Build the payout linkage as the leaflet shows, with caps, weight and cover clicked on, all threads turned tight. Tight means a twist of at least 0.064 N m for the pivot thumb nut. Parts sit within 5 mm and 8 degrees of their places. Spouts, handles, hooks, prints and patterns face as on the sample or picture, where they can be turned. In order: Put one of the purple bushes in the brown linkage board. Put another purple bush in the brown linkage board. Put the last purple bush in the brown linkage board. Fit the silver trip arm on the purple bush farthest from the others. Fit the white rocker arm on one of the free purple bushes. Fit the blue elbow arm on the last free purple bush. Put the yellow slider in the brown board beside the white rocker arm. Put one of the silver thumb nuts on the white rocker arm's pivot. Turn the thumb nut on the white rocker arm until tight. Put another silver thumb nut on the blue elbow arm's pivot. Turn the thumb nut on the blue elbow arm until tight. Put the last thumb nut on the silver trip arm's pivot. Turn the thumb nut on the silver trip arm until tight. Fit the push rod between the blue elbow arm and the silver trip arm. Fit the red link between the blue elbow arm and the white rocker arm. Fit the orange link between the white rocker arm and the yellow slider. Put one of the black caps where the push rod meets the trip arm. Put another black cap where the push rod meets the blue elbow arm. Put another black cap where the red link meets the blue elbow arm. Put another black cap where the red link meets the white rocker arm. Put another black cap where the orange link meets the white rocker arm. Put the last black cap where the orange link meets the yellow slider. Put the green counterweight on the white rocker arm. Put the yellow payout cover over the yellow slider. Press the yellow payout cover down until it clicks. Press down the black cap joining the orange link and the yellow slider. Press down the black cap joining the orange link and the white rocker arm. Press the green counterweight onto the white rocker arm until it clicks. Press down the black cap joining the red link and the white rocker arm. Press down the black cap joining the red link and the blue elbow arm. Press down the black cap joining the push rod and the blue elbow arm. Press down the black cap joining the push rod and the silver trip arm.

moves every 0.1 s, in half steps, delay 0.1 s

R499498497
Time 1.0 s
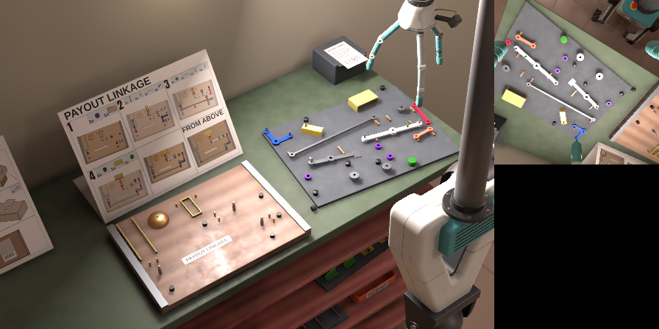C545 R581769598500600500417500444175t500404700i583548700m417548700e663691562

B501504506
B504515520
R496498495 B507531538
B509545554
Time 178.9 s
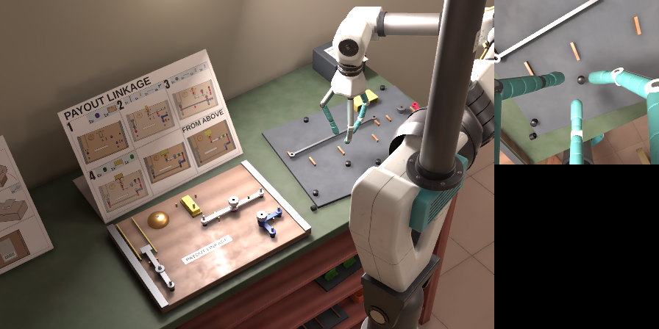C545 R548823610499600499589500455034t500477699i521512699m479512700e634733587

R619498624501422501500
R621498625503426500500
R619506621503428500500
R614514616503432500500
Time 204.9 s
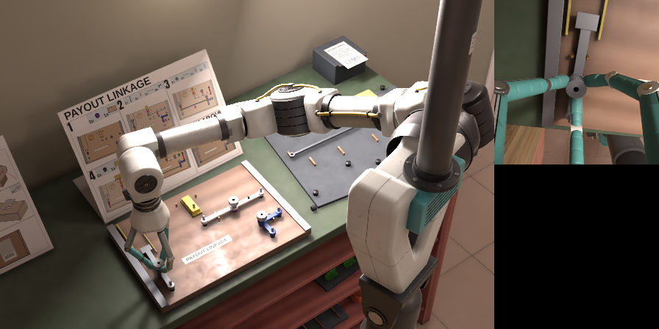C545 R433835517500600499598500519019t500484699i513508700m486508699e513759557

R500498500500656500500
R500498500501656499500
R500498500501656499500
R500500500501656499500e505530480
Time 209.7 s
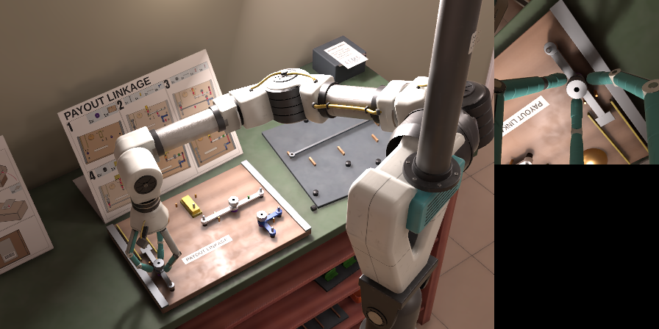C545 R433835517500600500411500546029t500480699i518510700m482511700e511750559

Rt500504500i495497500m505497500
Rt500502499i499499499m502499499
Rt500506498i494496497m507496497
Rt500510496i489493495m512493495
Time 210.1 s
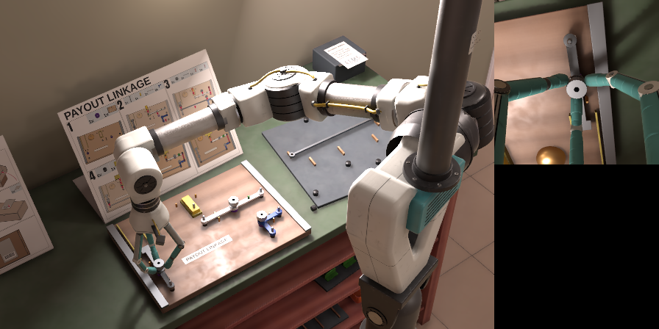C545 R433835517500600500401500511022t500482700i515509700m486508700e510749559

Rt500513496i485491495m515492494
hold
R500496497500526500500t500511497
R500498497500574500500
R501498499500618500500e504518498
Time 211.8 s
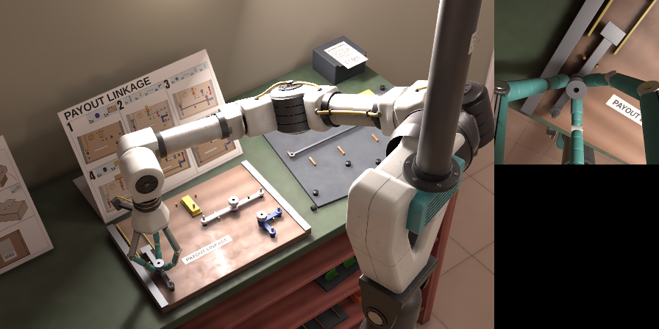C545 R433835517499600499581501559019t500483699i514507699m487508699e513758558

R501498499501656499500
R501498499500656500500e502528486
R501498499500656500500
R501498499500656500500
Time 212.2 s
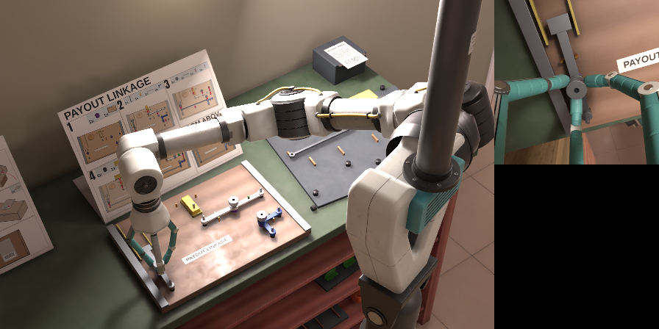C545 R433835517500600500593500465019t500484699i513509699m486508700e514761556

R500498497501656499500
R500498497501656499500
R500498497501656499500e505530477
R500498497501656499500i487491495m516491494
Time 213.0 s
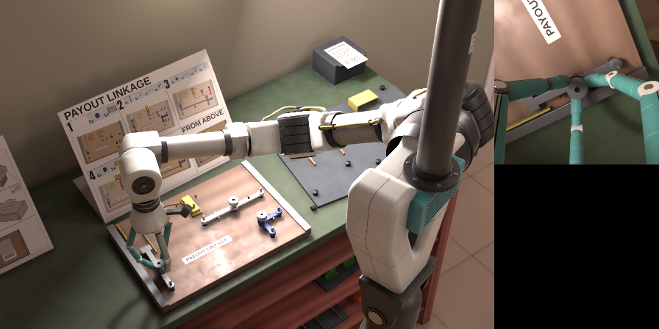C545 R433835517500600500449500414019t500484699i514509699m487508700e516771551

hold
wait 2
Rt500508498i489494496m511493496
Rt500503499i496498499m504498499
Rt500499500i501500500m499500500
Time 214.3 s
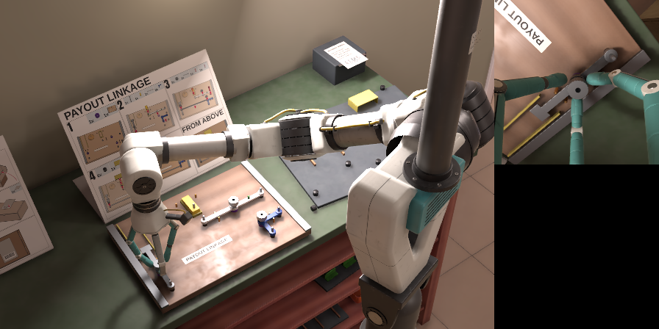C545 R433835517500600500435500424027t500480699i518511700m483510700e516772550

R500498497500492500500
R500498497500450500500
R500498497500404500500m499500499
R500498497500366500500
R500498497500350500500
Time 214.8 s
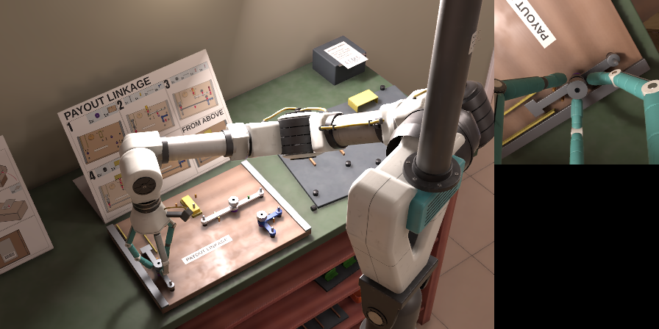C545 R433835517500600500453500412029t500479699i518511700m482511700e516770551

R500498497500346500500e493474516
R501498499500344500500
R501498499500344500500
R501500499500344500500
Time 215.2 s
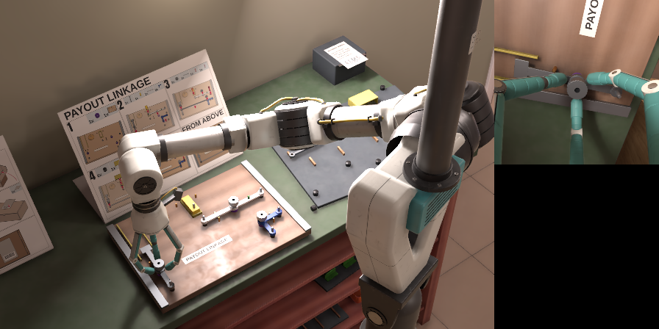C545 R433835517500600500536500407029t500479699i518511700m482511699e515766554

R500498497500344500500
R501498496500344500500
R500498497500344500500
R501498496500344500500e497482509
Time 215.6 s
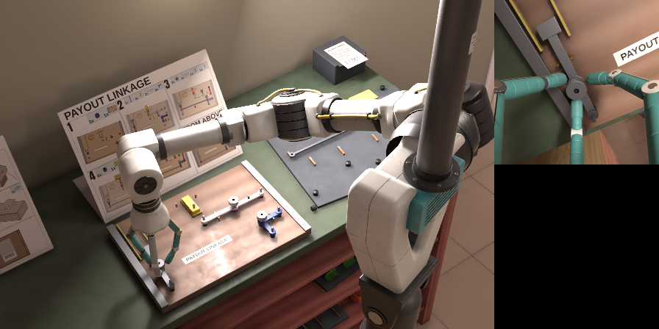C545 R433835517500600500595500469029t500479699i518511700m482511699e513761556

R500498497499344501500
R500498497499344501500
R501498499499344501500
R501498499500344500500
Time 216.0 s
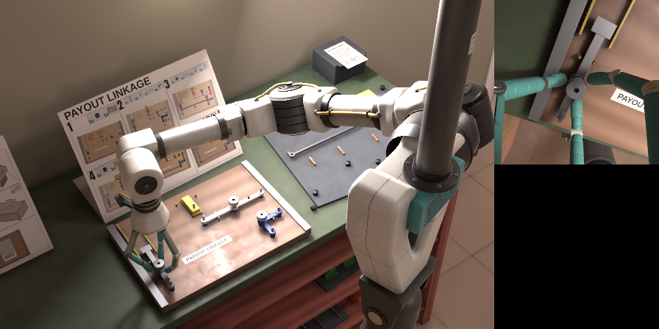C545 R433835517500600499584500554029t500479699i518511700m482511699e513757558

R501498499500344500500
R500498497500344500500
R500498497500344500500
R500498497500346500500
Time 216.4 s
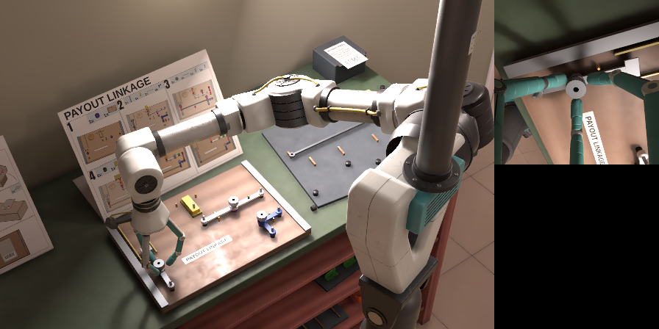C545 R433835517500600500512500599029t500479699i518511700m482511699e512753559

R500498497500346500500e497490500
R500498497500344500500
R500498497500344500500
R500498497500352500500t500502500i497498499m502499500
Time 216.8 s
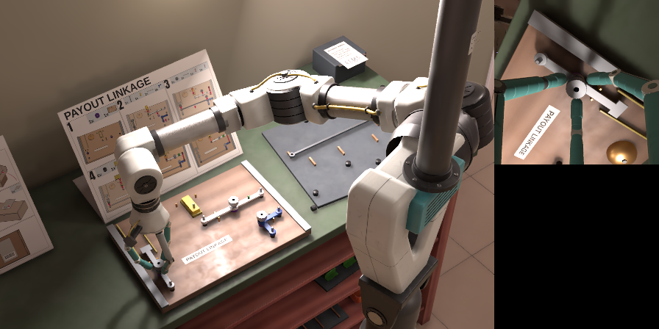C545 R433835517500600500431500572029t500479699i518511700m482511699e511751559

R500498497500394500500t500505500i495496499m504498500
R500498497500440500500
Rt500505500i501500500m503498500
Rt500499500i501500500m503498500
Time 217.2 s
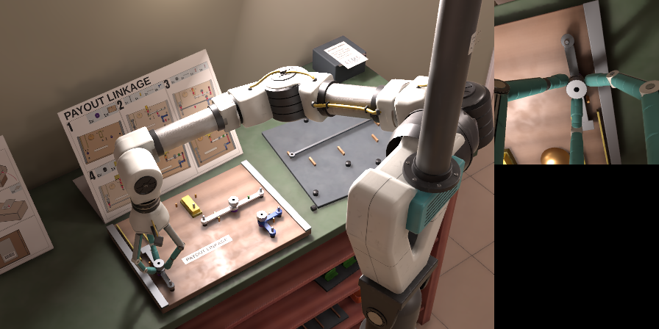C545 R433835517500600500401500516023t500483700i515509699m484509699e510749559

Rm504498500
Rt500506498i495497498m504497498
Rt500512497i488493496m510494496
R501498496500508500500t500510498i490494497m508495497
R501498496500548500500t500510497i489493496m511493496
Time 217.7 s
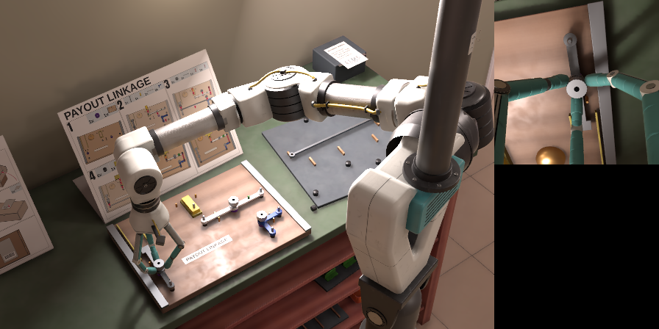C545 R433835517500600500401500511020t500483699i515509699m487508699e510749559

R500498497500596500500t500511496i487491495m513492495
R500498497500632500500t500512496i486491495m514491495
R500498497500648500500t500512496m514490494
R500498497500652500500t500514495i484490493m516489493e504520496
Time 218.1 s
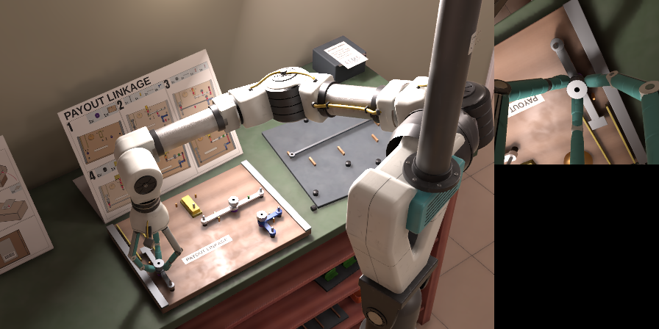C545 R433835517501600500413501550019t500485699i514509699m487508699e510750559

R500498497500652500500t500516495i482488493m518488492
R500498497500654500500t500517494i481488492m520488491
R500498497500654500500
R500498497501654499500
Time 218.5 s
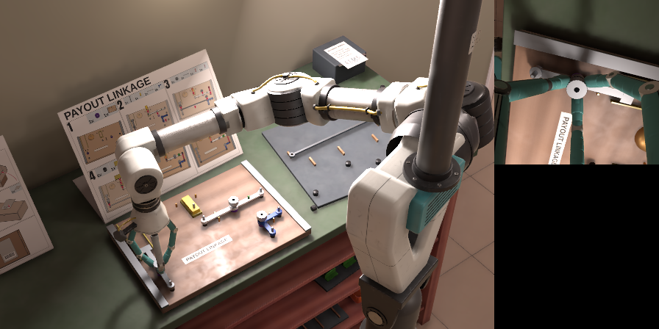C545 R433835517500600499481501598018t500485699i513509699m488508699e512753559

R500498497501652499500m519487491e505522494
R499498499501652499500
R500498500503654500500
R500498500501654501500
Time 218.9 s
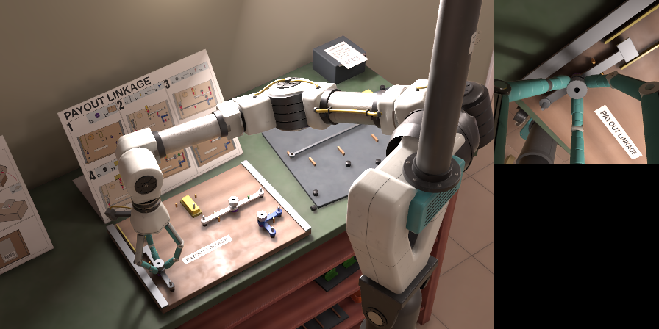C545 R433835517500600499563501578018t500485699i513509699m488508699e512756558

R501498499501654501500
R500498500500652500500e507526490
R501498499500648500500
R501498499501624499500
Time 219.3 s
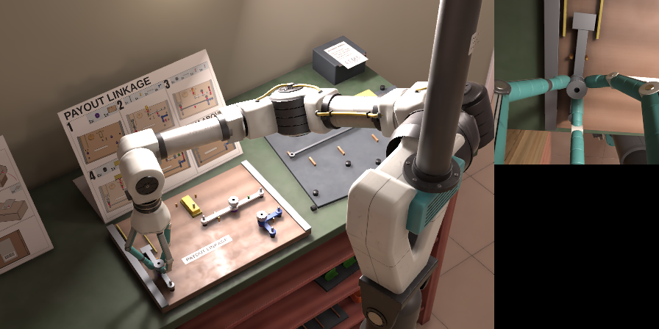C545 R433835517499600500600501502018t500485699i513509699m487508699e513759558

R501498499501596499500
R501498499501572499500
R501498499500562500500
R501498499500558500500i482486492m519488492
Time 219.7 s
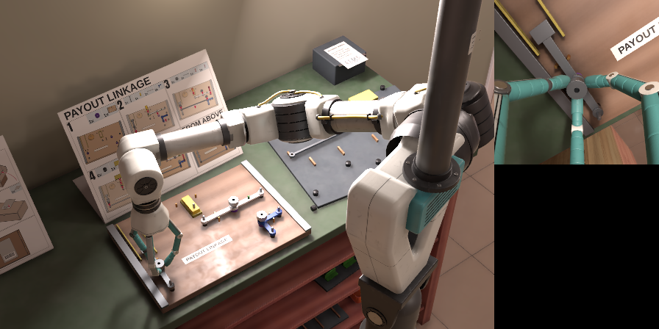C545 R433835517500600500582500443018t500485699i513510699m487508699e514762556

R501498499500558500500
R501498499500558500500
R501498499501558499500m520486491
R501498499501558499500
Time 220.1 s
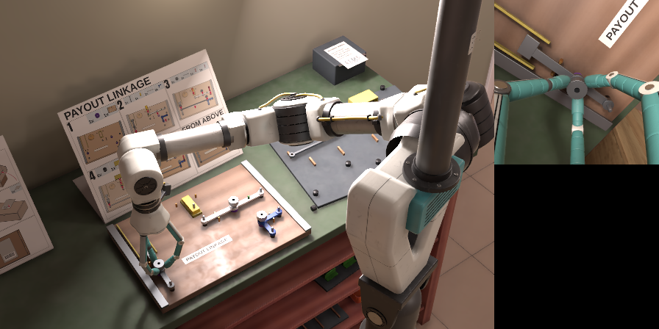C545 R433835517499600500562500422018t500485699i513509699m488509699e514764555

R501498499501558499500
R501498499500558500500
R503498500500558500500
R503498500500558500500i480489492m518485492e504516490
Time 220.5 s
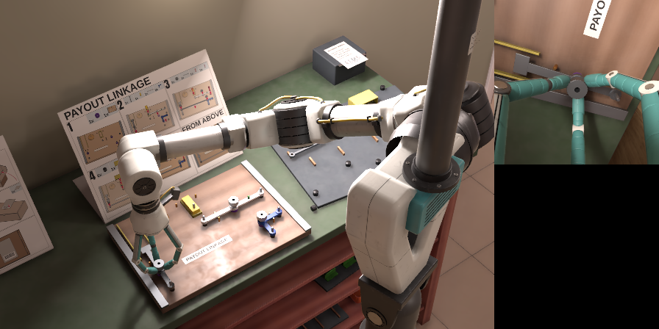C545 R433835517500600500530500404018t500485699i514508699m488509699e514765554

R503498500500558500500
R503498497500558500500i479491492m516482492
R503498497501556499500
R501498499500490500500i477494492m513479492
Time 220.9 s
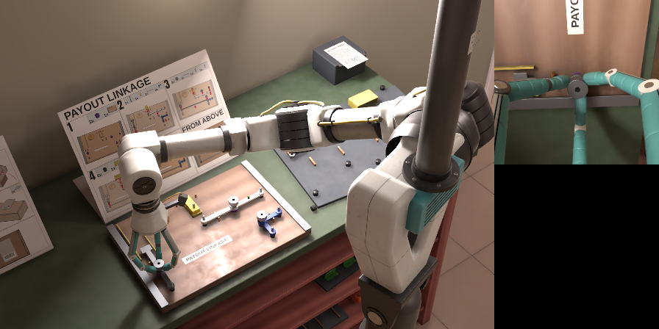C545 R433835517500600500501500400018t500485699i515506699m490512699e515768553

Ri477497492m511478492
Ri476498492m510477492
hold
hold
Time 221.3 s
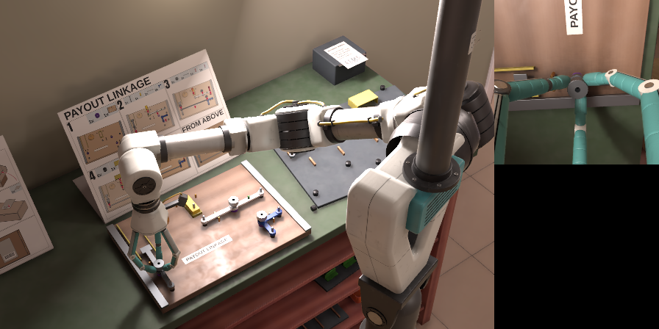C545 R433835517500600500501500400018t500485699i515507699m490512699e515767553

Rt500512496i484497495m511487495
Rt500503499i495499499m503495499
Rt500499500i501500500m499500500
Rt500498500i501501500m499500500
Rt500498500i501501500m498500500
Rt500498500i501501500m498500500
Rt500498500i502501500m497500500
hold
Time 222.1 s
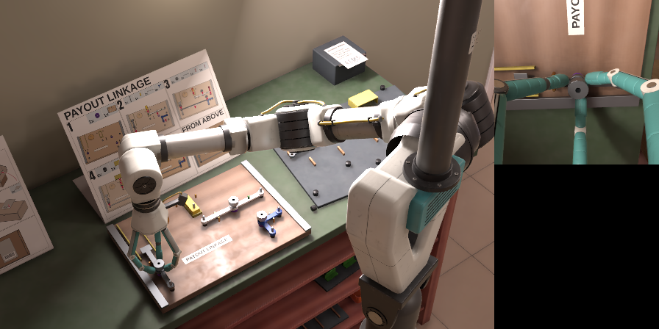C545 R433835517500600500501500400026t500482699i518509699m486514699e515767553

Rt500499500i500501500
Rt500498500m498498500
R501492496i500501500m497498500
R501472496m497498500
R506450503
R526434525500498500500m499499500
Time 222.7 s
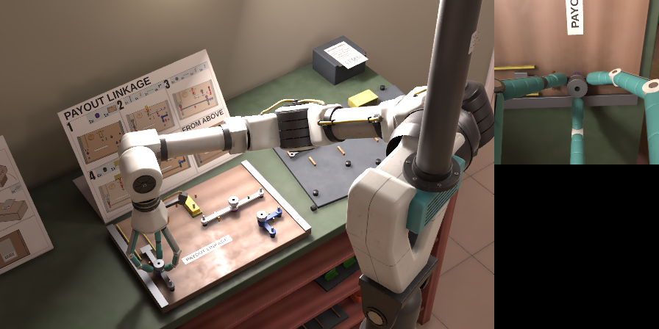C545 R433834517500600500501500400029t500479699i518510699m482512699e515767553

R552432552500494500500t500502500i497499500m502498500
R584450585500492500500t500501500i497498499m503498499
R605470607500490500500t500507498i490494497m510494497
R619488618501488499500t500500501i499500500m501499500
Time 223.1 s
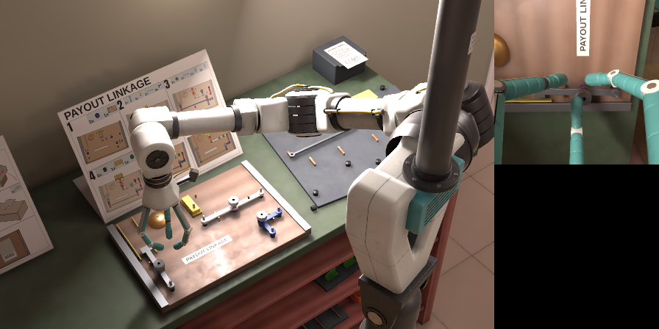C545 R442824526499600500504500400024t500481699i516509699m484509699e520764562

R622496621500488497500t500505499i493497498m506496498e627508593
R622498621500486497500t500499501i503502502m497502502
R622498621500486497500
R622498621501484499500
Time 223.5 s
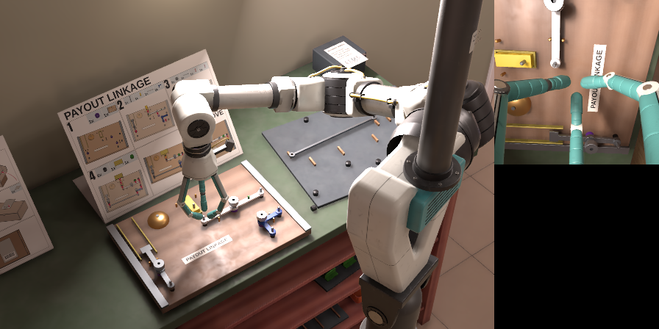C545 R462823547499600500512500401017t500484699i512507699m488507699e541766579

R621498620501482499500i502501500
R619498621500482500500
R621498620500482500500
R621498623500482500500
